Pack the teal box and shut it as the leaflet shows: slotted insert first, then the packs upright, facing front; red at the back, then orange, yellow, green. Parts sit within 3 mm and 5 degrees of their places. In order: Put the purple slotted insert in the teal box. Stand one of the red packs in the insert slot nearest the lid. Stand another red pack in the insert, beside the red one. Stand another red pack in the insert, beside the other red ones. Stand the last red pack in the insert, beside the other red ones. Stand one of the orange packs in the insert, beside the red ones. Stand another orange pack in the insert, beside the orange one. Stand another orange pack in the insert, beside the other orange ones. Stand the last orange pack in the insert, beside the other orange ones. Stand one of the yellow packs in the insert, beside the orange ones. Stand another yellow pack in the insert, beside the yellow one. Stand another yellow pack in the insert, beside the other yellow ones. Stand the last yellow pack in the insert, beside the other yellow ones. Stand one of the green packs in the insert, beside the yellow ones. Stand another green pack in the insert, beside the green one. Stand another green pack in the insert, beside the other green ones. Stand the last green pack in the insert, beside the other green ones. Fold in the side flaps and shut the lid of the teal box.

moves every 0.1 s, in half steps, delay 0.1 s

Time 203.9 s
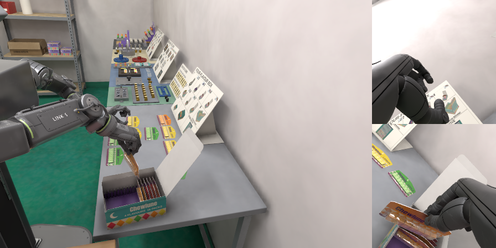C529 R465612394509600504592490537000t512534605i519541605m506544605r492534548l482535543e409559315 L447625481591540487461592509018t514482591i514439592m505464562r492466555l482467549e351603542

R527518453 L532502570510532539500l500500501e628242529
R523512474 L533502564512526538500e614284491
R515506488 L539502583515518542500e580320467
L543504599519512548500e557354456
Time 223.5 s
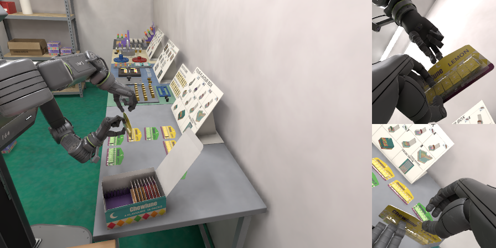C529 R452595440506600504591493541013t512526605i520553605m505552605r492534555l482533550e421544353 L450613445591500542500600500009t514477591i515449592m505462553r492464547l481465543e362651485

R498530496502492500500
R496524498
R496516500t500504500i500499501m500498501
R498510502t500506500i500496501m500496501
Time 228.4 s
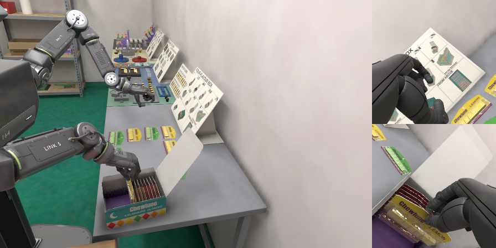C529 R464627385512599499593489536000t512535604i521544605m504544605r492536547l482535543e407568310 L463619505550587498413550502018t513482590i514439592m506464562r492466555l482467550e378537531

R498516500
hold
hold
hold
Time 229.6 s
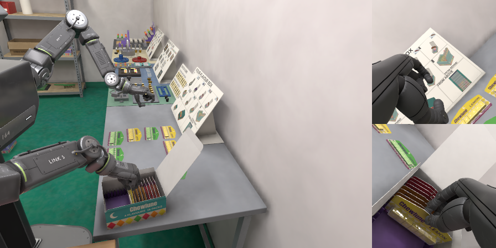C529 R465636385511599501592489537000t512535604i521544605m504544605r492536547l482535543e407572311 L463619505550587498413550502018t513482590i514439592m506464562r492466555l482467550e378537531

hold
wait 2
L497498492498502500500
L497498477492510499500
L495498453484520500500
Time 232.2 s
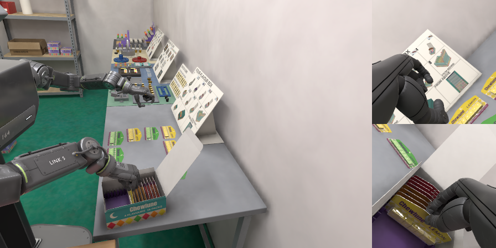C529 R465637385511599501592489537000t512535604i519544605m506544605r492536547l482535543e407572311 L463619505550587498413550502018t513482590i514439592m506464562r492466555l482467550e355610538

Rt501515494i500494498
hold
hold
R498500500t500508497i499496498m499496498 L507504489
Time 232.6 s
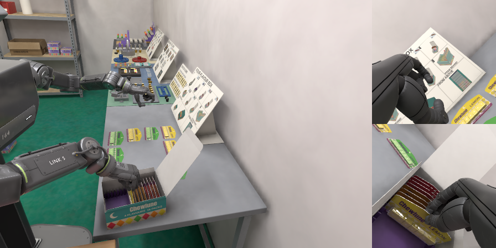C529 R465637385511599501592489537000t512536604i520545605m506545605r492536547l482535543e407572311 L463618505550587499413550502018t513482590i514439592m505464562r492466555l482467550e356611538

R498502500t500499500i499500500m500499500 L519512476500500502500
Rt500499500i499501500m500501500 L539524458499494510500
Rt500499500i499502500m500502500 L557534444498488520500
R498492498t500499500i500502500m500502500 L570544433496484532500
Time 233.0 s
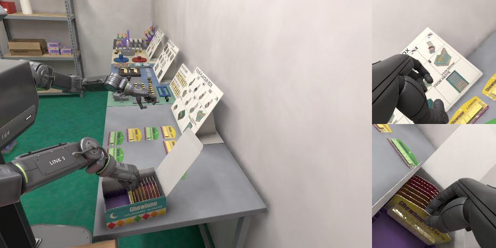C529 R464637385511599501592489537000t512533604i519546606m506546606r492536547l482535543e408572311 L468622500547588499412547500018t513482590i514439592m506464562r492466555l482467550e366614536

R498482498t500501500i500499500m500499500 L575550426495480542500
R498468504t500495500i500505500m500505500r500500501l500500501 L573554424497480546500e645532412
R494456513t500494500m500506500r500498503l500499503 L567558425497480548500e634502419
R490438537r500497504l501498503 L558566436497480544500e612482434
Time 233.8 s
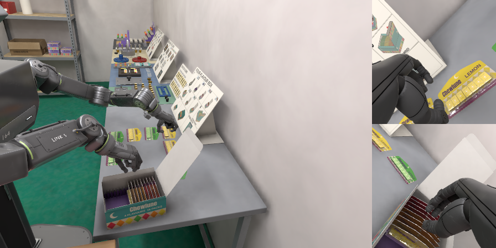C529 R463622395510599502593490537012t512527604i520552605m505552605r492534552l482534547e411564316 L488643480503600501403503478018t513482590i514439592m505464562r492466555l482467550e402616515

R471418617502498504500r500500502 Le506496499
R468422621l500500501 L498502500
R470424619502498504500r500500501e530448606
R471430617e522450605
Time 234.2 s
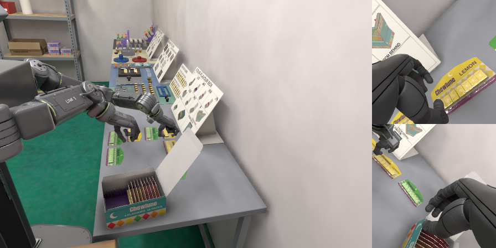C529 R458607416508600502592492537013t512526604i520552605m505552605r492534555l482533549e419554332 L489647479500600500403500476018t513482590i514439592m506464562r492466555l482467550e403615515

R472436607502498502500e511446600
R476452584e499448582
R483466558e493460558
R491482529
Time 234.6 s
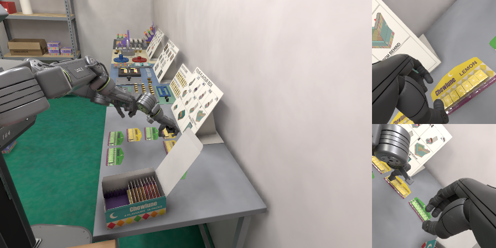C529 R453595437506600502592494538013t512526604i520552605m505552605r492534555l482533550e421542353 L489647479500600500403500476018t513482590i514439592m506464562r492466555l482467550e403615515

R495490509
R498496500
hold
hold
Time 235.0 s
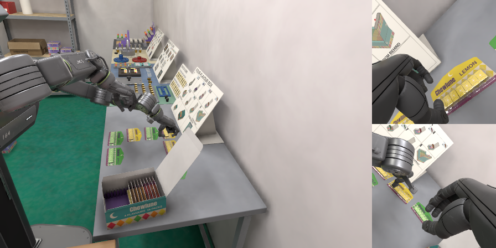C529 R452593440506600502592493538013t512526604i520552605m505552605r492534555l482533550e420541354 L489647479500600500403500476018t513482590i514439592m506464562r492466555l482467550e403615515

L498510498e504494500
L496522498e504492504
L496532498500498500500e500496502
L496536498
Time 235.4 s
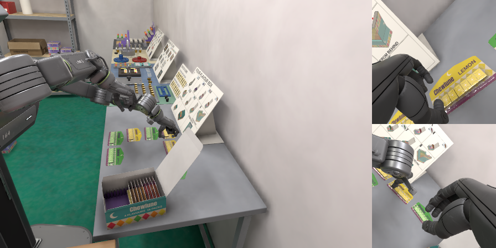C529 R452593440506600503592493538013t512526604i520552605m505552605r492534555l482533550e420541354 L489649479500600500403500476018t513482590i514439592m506464562r492466555l482467550e403614516

L498538500
L498534500
L498528498
L496522498t501497500i501503500
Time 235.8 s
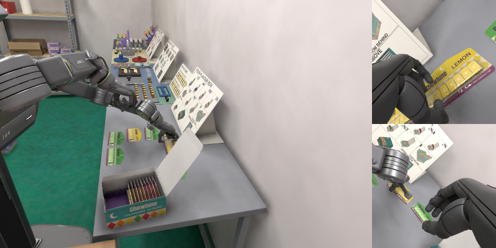C529 R452593440506600503592493538013t512526604i520552605m505552605r492534555l482533550e420541354 L489656479500600500403500476018t513482590i514439592m506464562r492466555l482467550e402615515

L498516498t501495500i501505500
L498508498
L498504498i500505500
Li500505500
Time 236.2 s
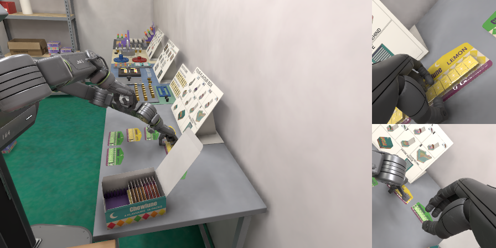C529 R452593440506600503592493538013t512526604i520552605m505552605r492534555l482533550e420541354 L489659479500600500403500476012t514478590i515443591m505464562r492466555l482467550e402616515

Lt500498500
Li500502501
Li500502500
Lt501496498i501505498m500500498r500500498l500500498
Lt501493497i501507497m500500497
Lr500500497
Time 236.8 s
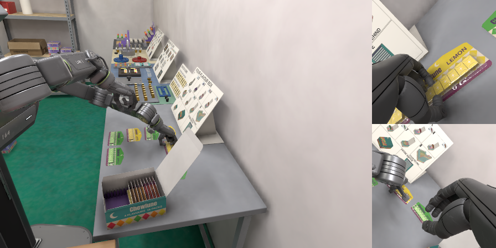C529 R452593440506600503592493538013t512526604i520552605m505552605r492534555l482533550e420541354 L489659479500600500403500476008t514476590i515447591m506464559r492466553l482467548e402617515

Lt501492497i502508497m500500497l501500498
L498498500r500500498
L498484498m500500497r500500498l500500498
L496464498
L493432495503508492500m500500497r500500498l500500498
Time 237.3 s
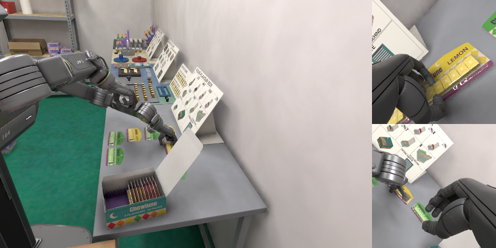C529 R452593440506600503592493538013t512526604i520552605m505552605r492534555l482533550e420541354 L489657479500600500403500476008t515476590i516447591m506464556r492466551l482467546e402616515

L487408494506516481500
L475404489508524467500i500509496m500500498r500500498l500499498
L464412484509532457500
L450428476508536449500
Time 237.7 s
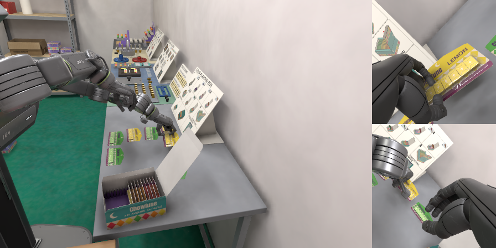C529 R452593440506600503592493538013t512526604i520552605m505552605r492534555l482533550e420541354 L487643478514599503402514486008t515476590i515447591m506464554r492466549l482466544e400613520

L443438471506534444500m500499499r500499499l500499499e431484559
L435448468503530440500
L432456464499524439500
L430462462497516437500
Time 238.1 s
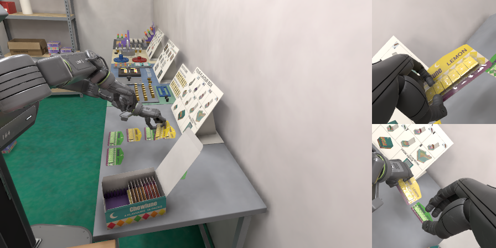C529 R452593440506600503592493538013t512526604i520552605m505552605r492534555l482533550e420541354 L478631474548588501412548506008t515476590i515447591m506463553r492465548l482465543e388610530

L430466458495508435500t500493497r499499499
L431468454496496433500
L433470452495486435500
L437472451497474437500e462602429
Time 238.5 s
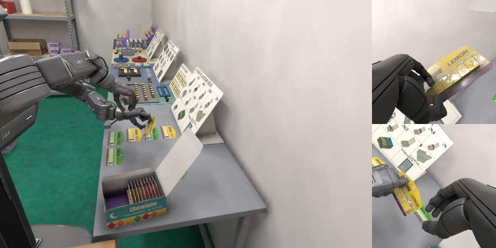C529 R452593440506600503592493538013t512526604i520552605m505552605r492534555l482533550e420541354 L467624466578562498438578507008t515476590i515448591m506463553r491465547l482465543e375617531

L441474449499468439500e474602410
L444474443501462440500e475606386
L449476438504458444500e465608361
L451476434508458449500e463596347
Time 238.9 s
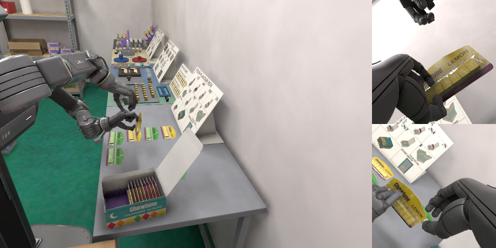C529 R452593440506600503592493538013t512526604i520552605m505552605r492534555l482533550e420541354 L456618457595526519474597497008t514476590i515448591m506463553r491465547l482465543e367640511

L457478433509458455500e467576349
L467482440508468465500e476550374
L477488451507478475500e483530405
L487492472504488486500e490514445
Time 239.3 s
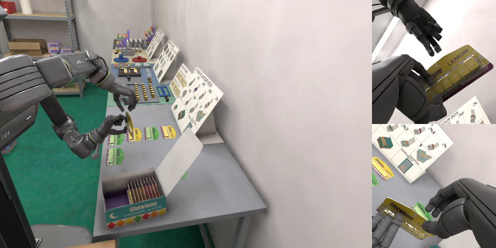C529 R452593440506600503592493538013t512526604i520552605m505552605r492534555l482533550e420541354 L450614447592504538496600499008t514476590i515448591m506463553r491465547l482465543e363649492

hold
hold
L498500500
hold
hold
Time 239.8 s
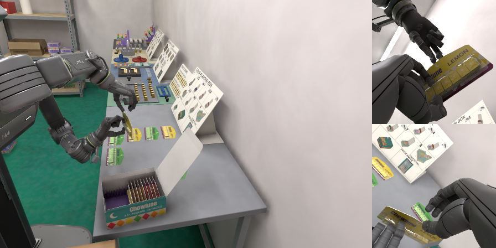C529 R452593440506600503592493538013t512526604i520552605m505552605r492534555l482533550e420541354 L449613445591500542500600500008t514476590i515448591m506463553r491465547l482465543e362651485

hold
R498510498502490500500
R496520498502484498500
R496528498502484498500
R496530498502490500500
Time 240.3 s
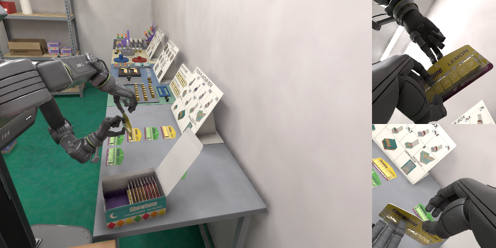C529 R452595440507600504590492544013t512526604i520552605m505552605r492534555l482533550e421543353 L449613445591500542500600500008t514476590i515448591m506463553r491465547l482465543e362651485

R498524498
R498516500t500503500i500497500m500497500
R498508500t500505500i500495500m500495500
R498506500i500494500m500495500
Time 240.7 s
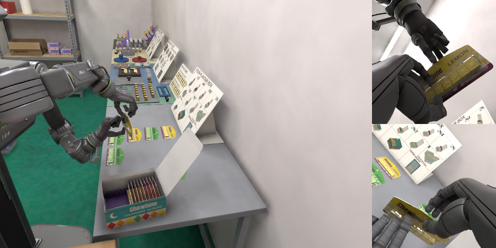C529 R452600440506600505588492546008t512529604i520549606m505550606r492534555l482533550e422546351 L450613445591500542500600500008t514476590i515448592m506463553r491465547l482465543e362651485

Rt500505500i500494500m500494500
Rt500505500i500494500m500494500
Rt500505500
Rt500502499i499497499m500498499 Lt500494498i501507497
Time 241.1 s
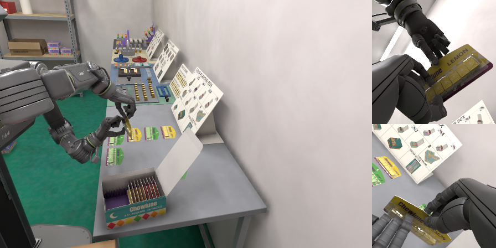C529 R452600440506600505588492546000t512533605i521544606m505544606r492534555l482533550e422546351 L449613445591500542500600500008t514476591i515448592m506463553r491465547l482465543e362651485

R496500498t501508497i498495498m500496497r500500499 L498498498t500498499i500502499
R497500494t502514494i498493497m499494496r500500497l500500498 L497498494t500501500i500499500e492504485
Rt502515494i498493497m499494496l501500498 L491498491e482506478
Rt502515494i498492497m499493497 L483500488t500502500i500498500e474506477
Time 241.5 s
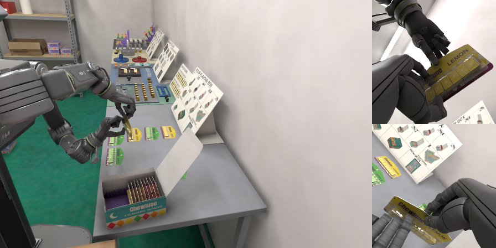C529 R452600439506600505588492546000t512534604i520543606m505543605r492534553l482533548e422546351 L449613444591500542500600500010t514477591i515446592m506463553r491465547l482465543e360652483

Rr500500498l501500498 L464502484t500503500i500497500
R498500498m500492496r500500498 L447504486t499506500i499493499m500500501r500500501l500500501
R510504487r500500498l500500498 L448510514t500504500i499494500m500501505r500502503l501502502e454496519
R520512470500498500500 L464518554m500502506r500501505l500502505e443492538
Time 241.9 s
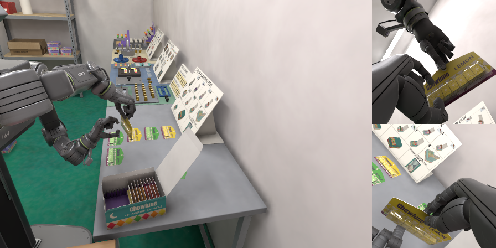C529 R452600439506600505588492546000t512534604i521543606m506543605r492534551l483533546e422546351 L443614442591500542500600500017t514481591i514441591m506463553r491465548l482465543e356652481

R528522435500490498500r500500498l500500498 L493520596m500501506r500501503l500501503e454484565
R527530400500480498500 L517518619500498502500m500500505r500500502l500500502
R519530371500478498500e460532373 L533510620499490510500r500500502l501500501
R508530358500480498500r499501499l500501499e445532367 L540504611496480520500
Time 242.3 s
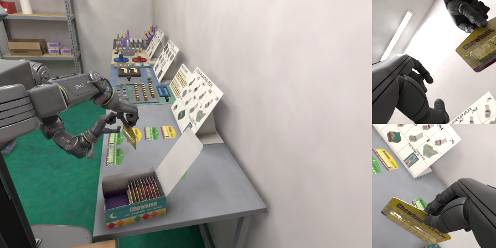C529 R457605426507600505584492553000t512534604i521542606m507543605r492534549l482533544e421550340 L442617459591501542499600500018t514482591i514439592m506464561r491466552l482467547e348650492

R501530353500498498500e434530374 L538498593488470533500r500500502l500500501
R499530353500516498500e432532394 L535496578481464542500r500500502l500500501
R502530361498532500500r500501499l500501499 L532494570474468549500l500500501
R510528376498538500500 L535494568470480553500l500500501
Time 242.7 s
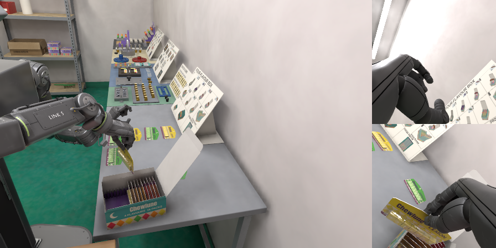C529 R458610400508599506585490552000t512534604i521542606m507543605r491535548l482534544e410556317 L449618477580523556479597490018t514482591i514439592m506464562r491466554l482467548e347649492

R518526411498532500500 L533494568468498555500r500500501l500500501e540508480
R524520448498522500500 L531494568466516552500e547494529
R518512480 L529494564468534549500
R511504495 L527494559473546543500
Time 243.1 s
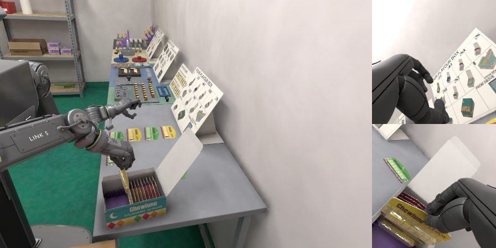C529 R462615384509600504593490536000t512534604i521542606m507543605r492535547l482535543e402561307 L456619490566561544445579472018t514482591i514439592m506464562r491466555l482467550e355650492

L524492553477552540500
L522492551482556536500
L522492551484556534500
L523492549486552531500
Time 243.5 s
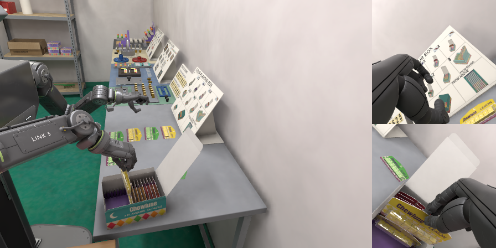C529 R462615384509600504593490536000t512534604i521542606m507543605r492535547l482535543e402561308 L460619498560578519424563484018t514482591i514439592m506464562r491466555l482467550e357642509

L519492542491542525500
L515492532494530517500
hold
L501494508498508504500
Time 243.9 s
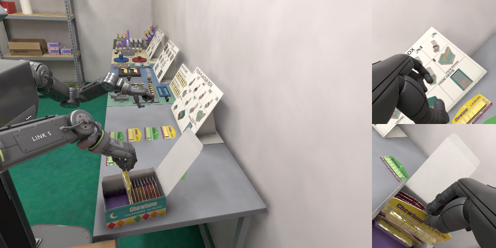C529 R463615384509600503593490536000t512534604i521542606m507543605r492535547l482535543e402561308 L463619504550587500413550501018t514482591i514439592m506464562r491466555l482467550e358625529

hold
L498498500
hold
R498500500t503515494i497494497r500501499
R496510498500504498500
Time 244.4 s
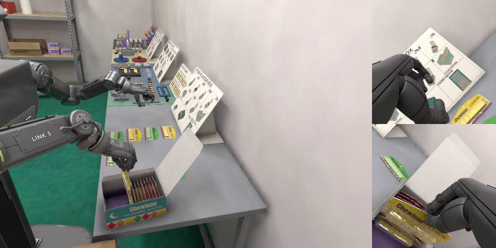C529 R462615384509600503593490536000t512534604i521542606m507543605r492535547l482535543e402561308 L463618505549587499413549502018t514482591i514439592m506464562r491466555l482467550e358624530

R496518498500508498500
R496522498500510496500
R498522500500508496500
R498528500
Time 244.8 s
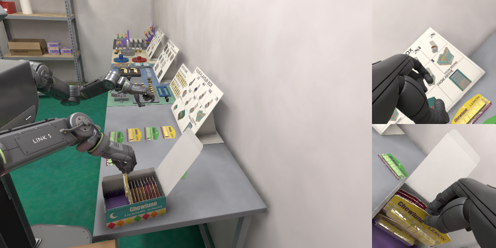C529 R462618384510599503594489532000t513534604i519543605m507543605r492536547l482535543e403562308 L463618505549587499413549502018t514482591i514439592m506464562r491466555l482467550e358624530

R498538500
R498544500e509516505
R498544500
R498536500
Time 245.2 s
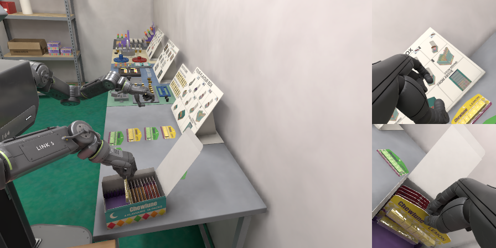C529 R462624384511599503594488531000t513534604i519543605m507543605r492536547l482535543e404566308 L463618505549587499413549502018t514482591i514439592m506464562r491466555l482467550e358624530

R496526500
R498514500
hold
hold
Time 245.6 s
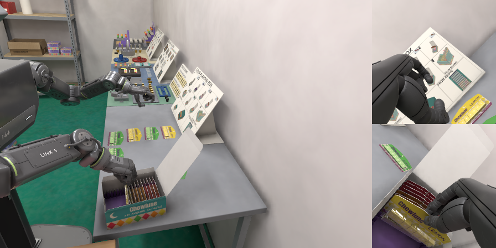C529 R462630384512599503594488531000t513534604i519543605m507543605r492536547l482535543e405568309 L463618505549587499413549502018t514482591i514439592m506464562r491466555l482467550e357624530

hold
R496500498498490500500
R496502498498482500500
R496504500498484500500
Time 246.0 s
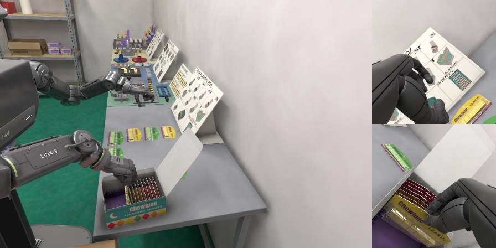C529 R462630384511599503593488534000t513534604i519543605m507543605r492536547l482535543e405568309 L463618505549587499413549502018t514482591i514439592m506464562r491466555l482467550e357624530

R496508500
R498514500
R498522500
R498526500
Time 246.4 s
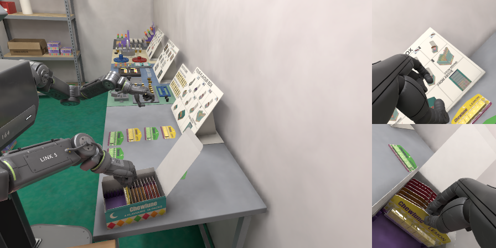C529 R462632384511599503591489539000t513534604i519543605m507543605r492536547l482535543e405569308 L463618505549587499413549502018t514482591i514439592m506464562r491466555l482467550e357624530

R498524500
R498516500
hold
hold
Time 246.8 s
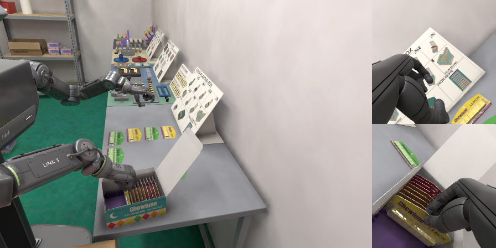C529 R462636384511599503591489539000t513534604i519543605m507543605r492536547l482535543e405572309 L463618505549587499413549502018t514482591i514439592m506464562r491466555l482467550e357624530

Rt501514494i499494498m498492495
hold
R498500498t501511496i499495498m499494497 L500500500
Rt501504499i499498499m500498499 L509508505
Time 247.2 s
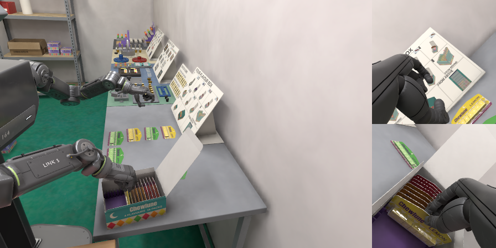C529 R462636384511599503591489539000t513534604i520544606m506543605r492536547l482535543e405572309 L463618505549587499413549502018t514482591i514439592m506464562r491466555l482467550e357624530

R498502498t500499500i499500500m500501500 L525520513500498504500
R498502500t500499500i500501500m500501500 L546536521498492516500
Rt500498500i500502500m500502500 L561552529496484532500
R500492500t500498500i500503500m500502500 L569564532497478546500
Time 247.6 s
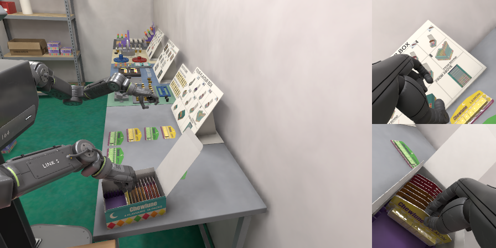C529 R462637384511599503591488539000t513532605i519545606m506545605r492536547l482535543e405572308 L469623507544590499410544499018t514482591i514439592m506464562r491466555l482467550e361623530

R500482500i500502500 L569572532496474552500
R498468504t500495500i500506500m500507500r500500501l500499501 L560578525496474554500
R494456513t500496500r500498505l500498504e503472506 L546580517497476548500e591480476
R490438537m499505500r500499504l500499503e516460522 L527568511498482536500e562476489
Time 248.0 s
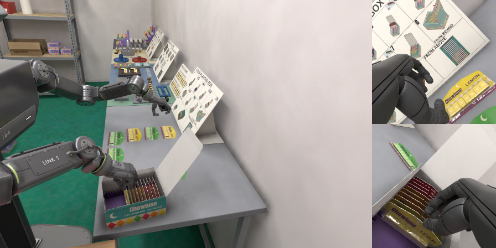C529 R462632385511599503592488539010t512528604i519550606m506551605r492535548l482534544e405569309 L481640513510600501402510482018t514482591i514439592m506464562r491466555l482467550e383620526

R485422563r500499505e530450540 L513552508500488522500e534476500
R480410590500500502500r500499504l501499503e542444559 L504530504e516486502
R478410606500500504500r500499504e550444576
R477414616r500500502e550442588
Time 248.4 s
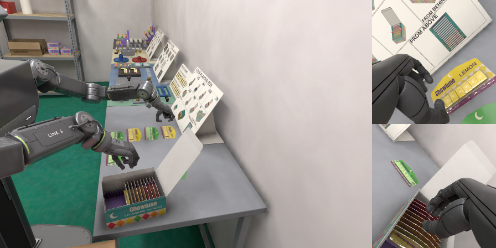C529 R460619397511599503592489539013t513527604i519552606m505552605r492534554l482533547e409562314 L482647514500600500403500477018t514482591i514439592m506464562r491466555l482467550e387617526

R477418618502500504500r500500501l500500502e545442598
R476422620502500504500e538444605
R474426620502500504500e532450608
R475430618e526458608
